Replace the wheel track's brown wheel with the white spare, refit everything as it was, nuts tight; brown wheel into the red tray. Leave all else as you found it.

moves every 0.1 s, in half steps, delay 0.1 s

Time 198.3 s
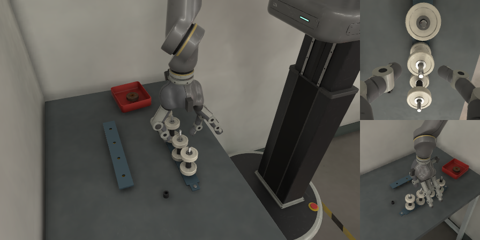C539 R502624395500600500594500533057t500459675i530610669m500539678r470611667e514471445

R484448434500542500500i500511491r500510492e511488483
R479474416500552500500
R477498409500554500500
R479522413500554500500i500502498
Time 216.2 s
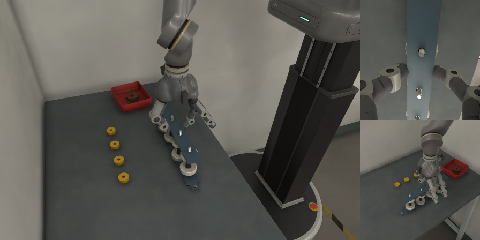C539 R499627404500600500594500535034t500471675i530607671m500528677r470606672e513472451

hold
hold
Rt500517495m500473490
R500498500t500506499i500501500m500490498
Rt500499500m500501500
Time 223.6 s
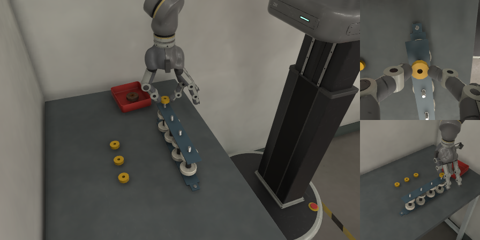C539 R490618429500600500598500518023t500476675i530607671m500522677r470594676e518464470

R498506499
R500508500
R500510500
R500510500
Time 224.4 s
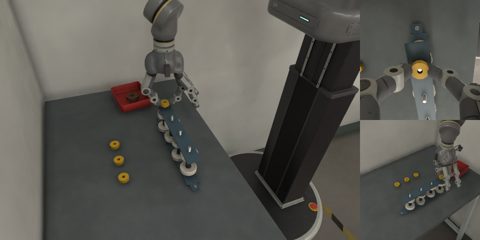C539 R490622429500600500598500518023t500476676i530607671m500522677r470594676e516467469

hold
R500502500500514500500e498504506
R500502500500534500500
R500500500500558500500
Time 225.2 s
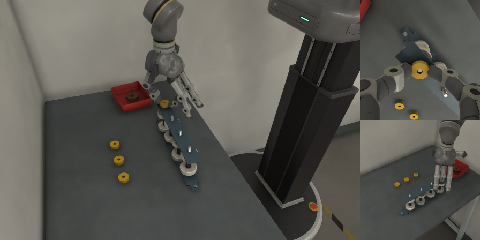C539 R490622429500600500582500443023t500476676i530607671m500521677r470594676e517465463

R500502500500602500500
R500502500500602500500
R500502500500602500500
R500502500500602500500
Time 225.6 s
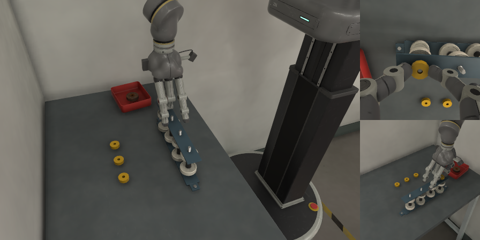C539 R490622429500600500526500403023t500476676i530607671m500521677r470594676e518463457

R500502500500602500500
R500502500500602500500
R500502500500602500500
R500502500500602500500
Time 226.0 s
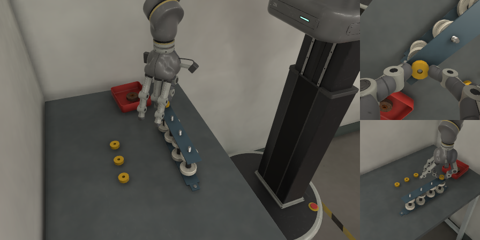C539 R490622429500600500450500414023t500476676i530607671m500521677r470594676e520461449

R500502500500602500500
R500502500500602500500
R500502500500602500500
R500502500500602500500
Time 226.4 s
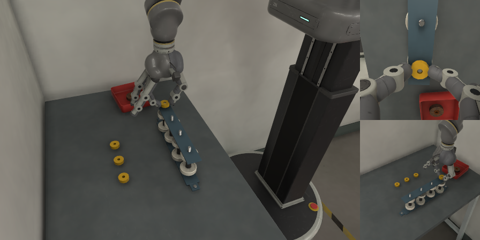C539 R490622429500600500401500485023t500476676i530607671m500521677r470594676e522460440

R500502500500602500500
R500502500500602500500
R500502500500602500500
R500502500500600500500
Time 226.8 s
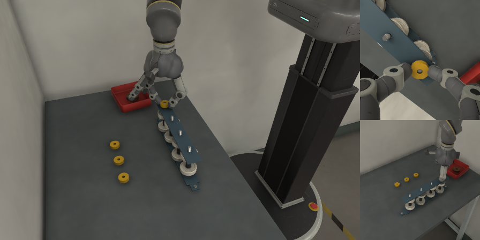C539 R490622429500600500420500560023t500476676i530607671m500521677r470594676e524461433

R500502500500600500500
R500502500500602500500
R500502500500602500500
R500502500500602500500
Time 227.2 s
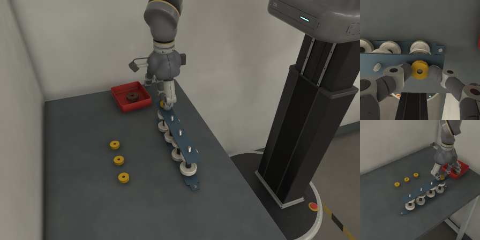C539 R490622429500600500486500599023t500476676i530607671m500521677r470594676e527462425

R500502500500602500500
R500502500500600500500
R500502500500600500500
R500502500500602500500
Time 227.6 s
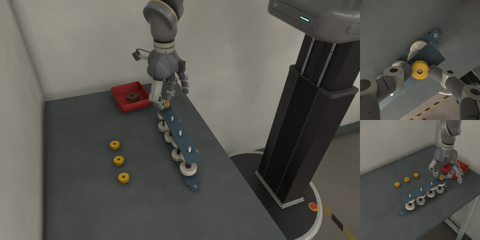C539 R490622429500600499560500580023t500476676i530607671m500521677r470594676e530464415

R500502500501602498500
R500502500501602498500e519522450
R500502500502596501500
R500502500500578500500
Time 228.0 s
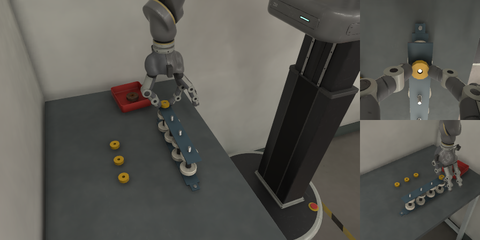C539 R490623429500600500599500514023t500476676i530607671m500522677r470594676e535469404

R500502500500556500500
R500502500500530500500
hold
hold
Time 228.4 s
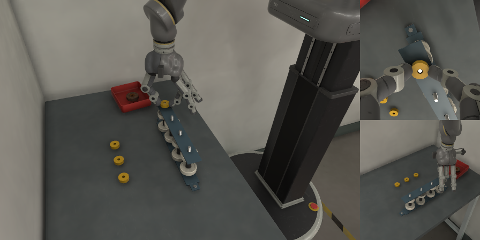C539 R490623429500600500599500487023t500476676i530607671m500522677r470594676e536471400

Rt500508497m500488496
R503500499t500503499m500496499
Rt500499500i500501500m500501500
R502500501500496500500t500498500m500502500
R502498501500478500500t500497500m500503500
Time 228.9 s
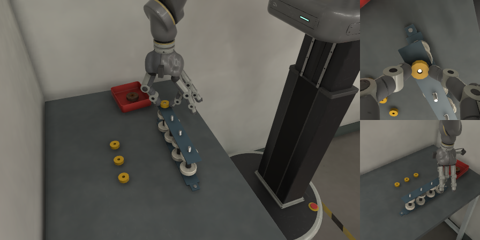C539 R490622429500600500599500488026t500474676i530607671m500523677r470594676e536471401

R500498500500452500500t500496500i500500501m500504500
R500500500500424500500t500495500i500509494m500504500r500514493
R499500502500402500500i500512491r500517491
R499498502500394500500i500508494m500502500r500521488
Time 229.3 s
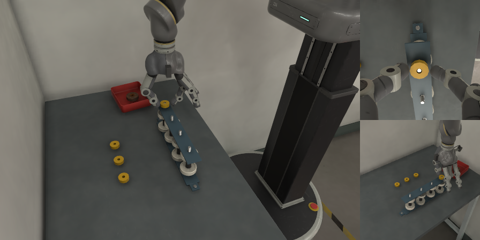C539 R490622429500600500591500542035t500470676i530613667m500527677r470604672e533467407

R499500502500394500500t500499500i500505496r500517488
R500500500500394500500i500505496r500513490e479482556
R500500500500394500500r500509493
R499498502500394500500i500505496
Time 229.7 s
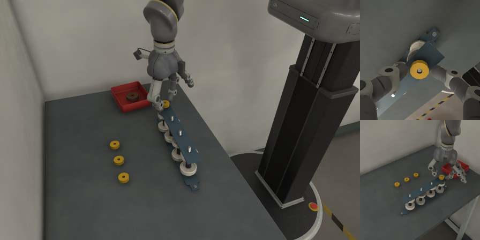C539 R490622429500600500530500595036t500469676i530618663m500528678r470622659e529463419

R500500500500394500500i500505496
R498500499498392499500i500505495
R500500500498394499500i500505496
R500500500500394500500
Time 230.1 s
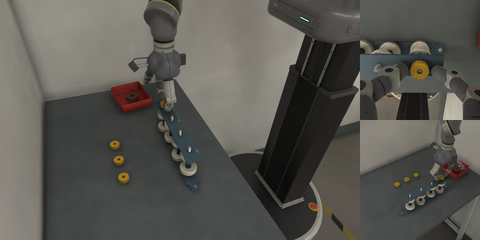C539 R490622429500600500450500586037t500469676i530621660m500528678r470624657e526461429

R500500500500394500500i500505496
R500500500500394500500i500502498
R500500500500394500500
R500500500500394500500
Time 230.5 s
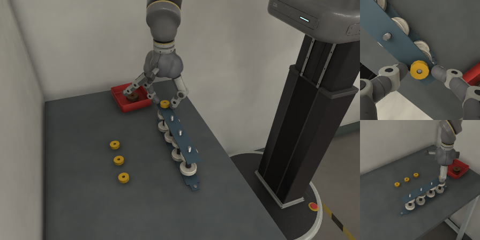C539 R489622429500600500402500521037t500469676i530623658m500528678r470624657e523460436

R500498500500396500500i500502498
R500498500501396498500
R500500500501394498500
R501502498500394500500
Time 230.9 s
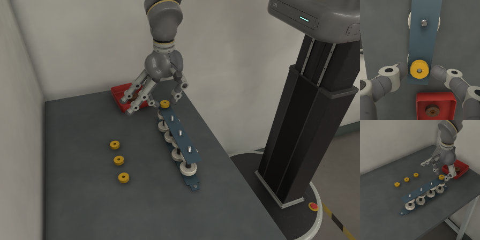C539 R489622429500600500419500442037t500469676i530623659m500528678r470624657e522461443

R501500498498394499500
R502500501498394499500
R501500503500394500500
R502500501500394500500
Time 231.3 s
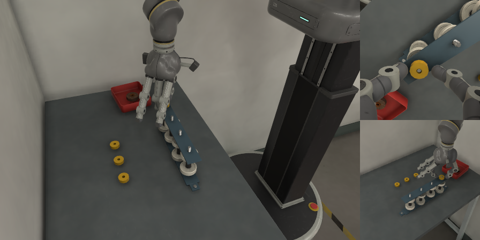C539 R490622429500600500488500401037t500469676i530623659m500528678r470624657e520462451

R501500498500394500500
R500500500500394500500
R500500500500394500500
R502500501500394500500
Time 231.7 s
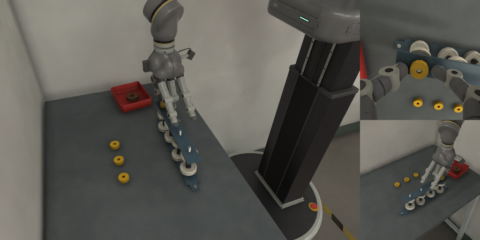C539 R490622428500600500557500418037t500469676i530623659m500528678r470624657e518463458

R502500501500394500500
R500500500500396500500
R499500502500398500500
R499500502500398500500
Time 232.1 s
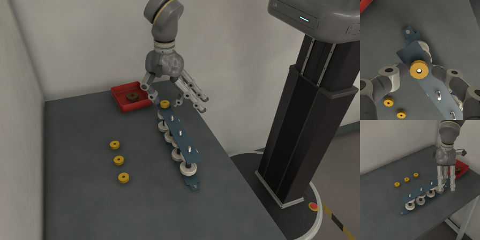C539 R490622429500600500600500495037t500469676i530623659m500528678r470624657e517466467

R500500500498400499500e494522549
R500500500498416499500e493524550
R499500502500438500500
R500500500500464500500
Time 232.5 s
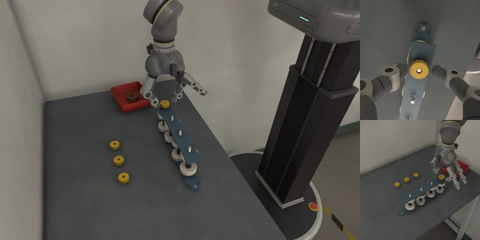C539 R490622429500600500583500556037t500469676i530623659m500528678r470624657e515470476

hold
hold
R499500502500500500500
R500500500
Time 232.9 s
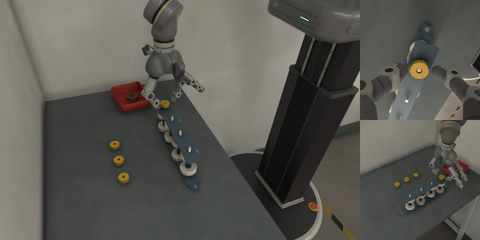C539 R490622429501600500579500561037t500469676i530623659m500528678r470624657e515470476

Rt500503500i500502498m500499501
Rt500505500m500496501
hold
Rt500505500m500495500
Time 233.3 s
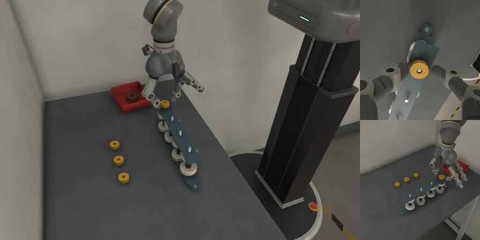C539 R490622429501600500579500561031t500472676i530622660m500526679r470624657e515470476

Rt500505500m500494500
Rt500502500m500496499
Rt500505498i500500499m500492497r500497502
Rt500509496i500496503m500486494r500493506
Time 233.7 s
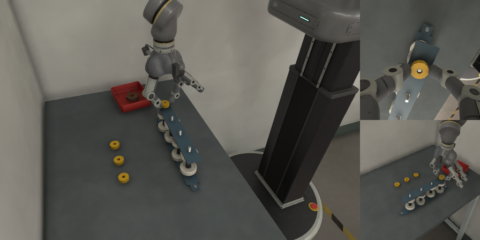C539 R490622429501600500579500561025t500474676i530621660m500522678r470624658e515470476

R500500500500502500500t500511496i500493505m500484494r500493506
R500500500500520500500t500512496i500494505m500483494r500492506
R500498500499542502500i500496503r500492506
R503500499500570500500i500498501r500492506e506478458
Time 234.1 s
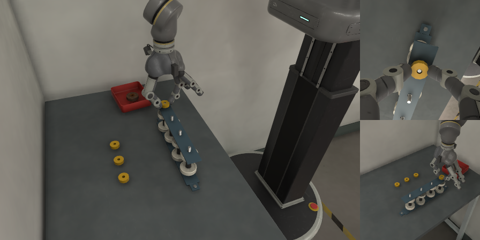C539 R490622429500600500585500552023t500475675i530611669m500521678r470616664e515470476

R503500499500594500500i500498501r500492505e509470433
R501498498502606501500i500498501r500492505
R501498498500608500500i500495503r500492505
R500500500500608500500i500494503r500492504
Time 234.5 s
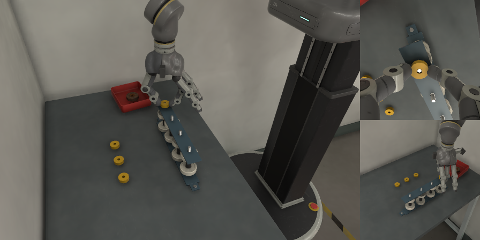C539 R490622429500600500596500472023t500475675i530608670m500521678r470605671e517464463

R500500500500606500500
R499498497500606500500i500495502r500496502
R500500500501608498500i500495503r500495502
R500500500500606500500i500494503r500495502
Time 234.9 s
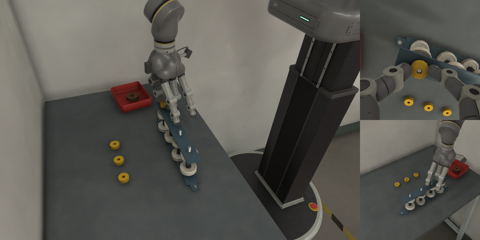C539 R490622429500600500544500410023t500475675i530601674m500521678r470599675e519462454

R500500500500606500500
R500500500500606500500
R500500500500608500500
R500500500500608500500i500498501
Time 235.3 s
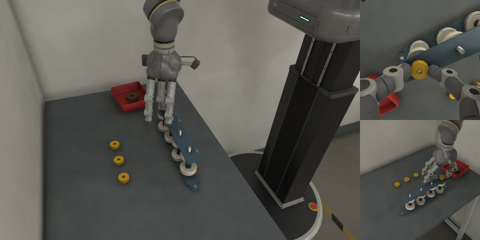C539 R490623429500600500464500407023t500475675i530596676m500521678r470595676e520461446

R500500500500606500500
R500500500500606500500
R500500500500606500500
R500500500500606500500
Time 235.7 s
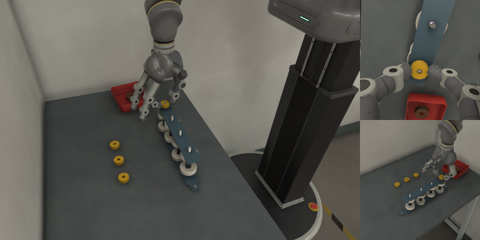C539 R490623429500600500407500464023t500475675i530595677m500521678r470595676e522461439

R500500500500606500500
R500500500500608500500
R502500501500606500500
R502500501500606500500
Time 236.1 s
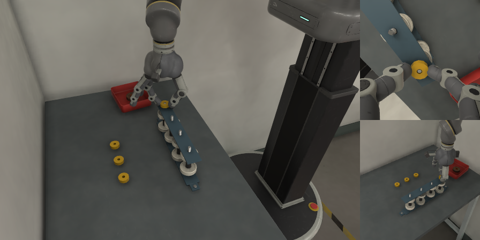C539 R490623429500600500411500545023t500475675i530595677m500521678r470595676e524461432

R502500501500606500500
R502500501500606500500
R502500501500606500500
R500500500500606500500
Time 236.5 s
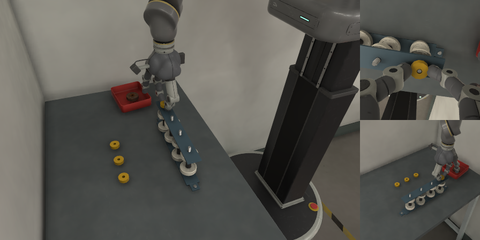C539 R490623429500600500473500596023t500475675i530595677m500521678r470595676e527462423

R500500500500606500500
R503500499500606500500
R503500499500606500500
R501500498500606500500
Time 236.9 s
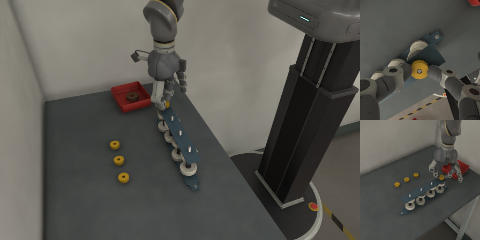C539 R490623429500600499553501585023t500475675i530595677m500521678r470595676e531465413

R501500498503606499500
R501500498503606499500
R501500498500606500500
R500500500499590502500
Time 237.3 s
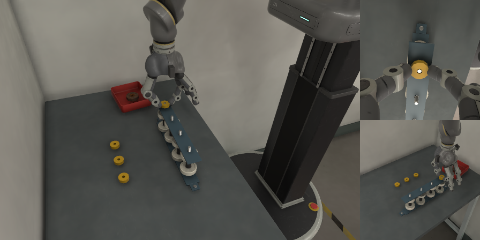C539 R490623429500600500598500519023t500475675i530595677m500521678r470595676e536471400

R500500500500564500500
R500500500500536500500
hold
hold
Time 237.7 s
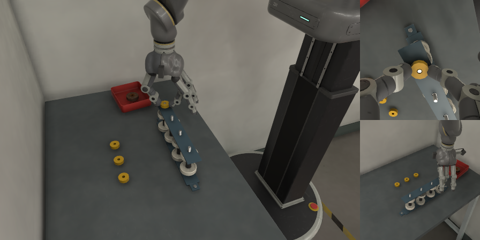C539 R490623429500600500599500487023t500475675i530595677m500521678r470595676e538473397

R500498500t500510497m500486495
Rt500504499m500494498
Rt500499500m500501500
R500498500500496500500t500498500m500502500
R500498500500478500500t500497500m500503500
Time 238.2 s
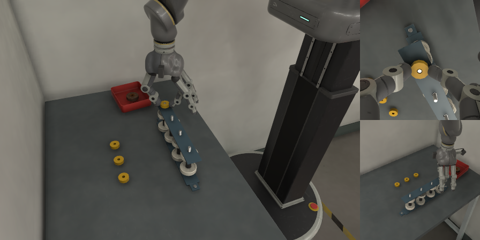C539 R490622429500600500599500489026t500474676i530595677m500523678r470595676e538473397

R500498500500454500500t500496500m500503500
R502500501500424500500t500495500i500512493m500505500r500512494
R502500501500402500500t500497500i500517491r500517491
R499498502500396500500i500519489r500517491
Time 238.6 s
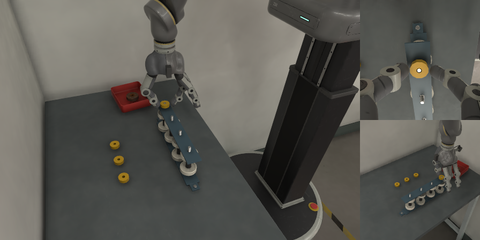C539 R490622429500600500591500542035t500470676i530604672m500527678r470603672e535469403

R499500502500394500500i500517488r500516489
R499500502500392500500i500512491m500501500r500514489
R500500500500392500500i500510492r500511491
R500500500500394500500i500506495
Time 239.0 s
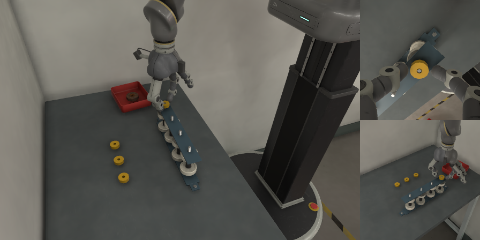C539 R490622429500600500530500595036t500469676i530622660m500529678r470621660e531464414

R500500500500394500500r500503497
R497498501500394500500i500501499
R499498502500394500500i500502498r500501499
R500500500498394499500
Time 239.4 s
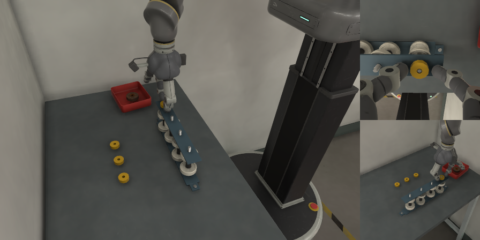C539 R490622429500600500450499587037t500469676i530623659m500529678r470624657e527462424

R500500500498394499500
R500500500500394500500i500503497
R501500498500394500500
R501500498500394500500
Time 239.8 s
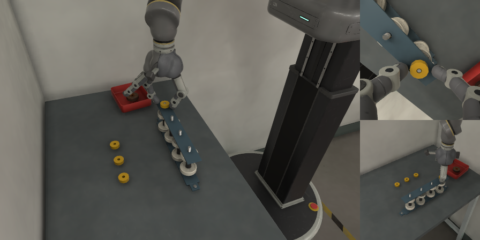C539 R490622429500600500402500521037t500469676i530622659m500529678r470625657e524461433

R500500500500394500500
R500500500500394500500
R500500500500396500500
R500500500500394500500
